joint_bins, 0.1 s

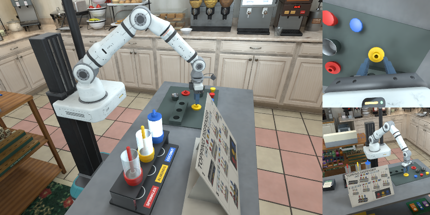R joints -21 48 90 1 43 0, 619 215 67, -1 0 -100, 36 -93 -1, 42. Torso joints 546. Base. Camera 799 -819 690, -31 78 -54, 94 33 -6

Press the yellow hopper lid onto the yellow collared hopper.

128 128 128 128 128 128 97 128 128 128 128
